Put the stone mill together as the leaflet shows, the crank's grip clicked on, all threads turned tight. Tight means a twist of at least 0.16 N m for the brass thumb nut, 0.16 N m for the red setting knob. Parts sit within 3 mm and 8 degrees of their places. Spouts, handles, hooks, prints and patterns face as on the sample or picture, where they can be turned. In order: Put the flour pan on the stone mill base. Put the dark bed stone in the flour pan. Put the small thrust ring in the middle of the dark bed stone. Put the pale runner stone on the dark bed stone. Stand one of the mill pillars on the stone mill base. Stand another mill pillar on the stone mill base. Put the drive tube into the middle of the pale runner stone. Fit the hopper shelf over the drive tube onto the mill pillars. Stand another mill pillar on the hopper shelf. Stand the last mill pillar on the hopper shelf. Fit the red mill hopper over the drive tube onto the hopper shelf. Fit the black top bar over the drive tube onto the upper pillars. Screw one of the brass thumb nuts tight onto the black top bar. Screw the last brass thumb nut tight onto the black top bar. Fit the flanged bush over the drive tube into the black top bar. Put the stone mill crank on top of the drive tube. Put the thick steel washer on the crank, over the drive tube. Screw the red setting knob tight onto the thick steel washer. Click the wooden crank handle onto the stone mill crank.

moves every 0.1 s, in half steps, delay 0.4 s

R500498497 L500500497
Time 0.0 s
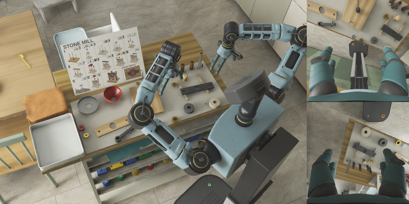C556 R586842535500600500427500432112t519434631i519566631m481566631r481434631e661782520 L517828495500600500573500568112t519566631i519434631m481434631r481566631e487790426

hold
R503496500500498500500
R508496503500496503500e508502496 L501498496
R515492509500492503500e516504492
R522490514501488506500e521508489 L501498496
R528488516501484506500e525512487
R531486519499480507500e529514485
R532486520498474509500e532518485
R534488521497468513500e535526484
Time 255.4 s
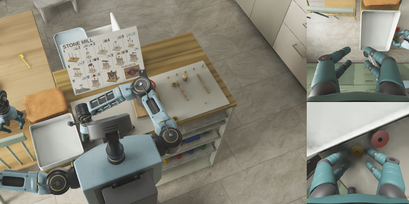C556 R418906468500600500499500600037t519473631i519527631m481527631r481473631e490827484 L348837443501600500593499538031t519523631i519476631m481476631r481524631e341817375

Rt500509496i500483493m500489495r500511495
R502498499t500510496i500483493m500488495r500511495
R503494497t500512496i500482493m500490496r500510496
R503488497m500495498r500505498
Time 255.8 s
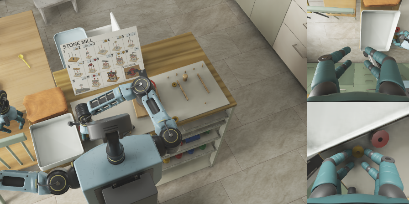C556 R418906468500600501499499600023t519481631i519520632m481516630r481484630e490827484 L348837443501600500593499538031t519523631i519476631m481476631r481524631e341817375

R502478499
R502466499r500503499
R502456499
R502454499
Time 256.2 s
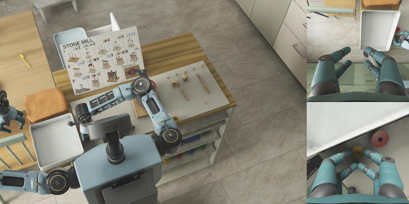C556 R418905468500600500499500600021t518481631i519519631m481506626r481493626e490827484 L348837443501600500593499538031t519523631i519476631m481476631r481524631e341817375

R502462499
R504476499
R502488499
hold
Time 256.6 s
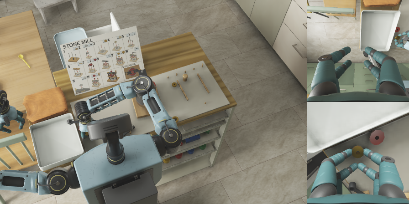C556 R418900468499600501499499600021t518481631i519519631m481506626r481493626e490824485 L348837443501600500593499538031t519523631i519476631m481476631r481524631e341817375

hold
hold
R508488502500496500500
R515474507500492500500
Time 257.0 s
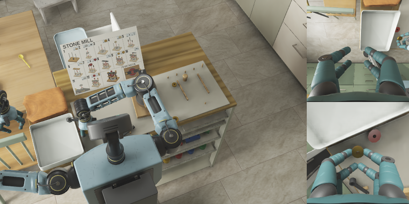C556 R418896468499600500499500600021t518481631i519519631m481506626r481493626e491822485 L348837443501600500592499538031t519523631i519476631m481476631r481524631e341817375

R526448516500484500500
R537424524500476500500
R548398529500466500500
R554382535501462498500e563448505
R560374537499458498500e563448500
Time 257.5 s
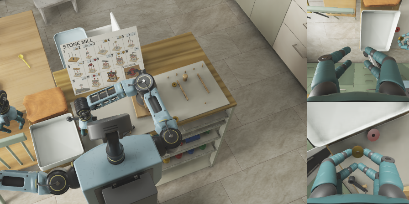C556 R420892469500600501495499600021t518481631i519519631m481506626r481493626e494820485 L348838443501600500593499538031t519523631i519476631m481476631r481524631e341817375

R559372539499458498500
R554382535499460498500
R549394532501466498500
R537422524501474498500
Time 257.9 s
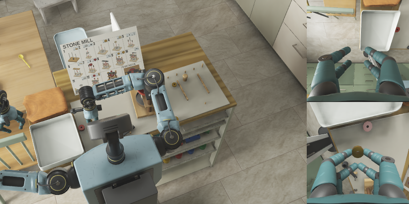C556 R428873475499600501474499597021t518481631i519519631m481506626r481493626e504812486 L348837443501600500593499538031t519523631i519476631m481476631r481524631e341817375

R526446516500482500500
R517472507
R508486502
hold
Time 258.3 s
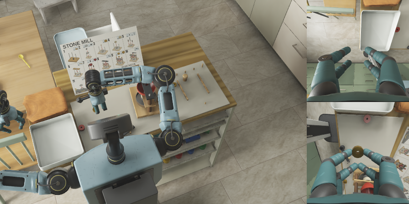C556 R436857480500600500456500590021t518481631i519519631m481506626r481493626e511808486 L348837443501600500593499538031t519523631i519476631m481476631r481524631e341817375

R502498499501500498500
hold
hold
B500499500
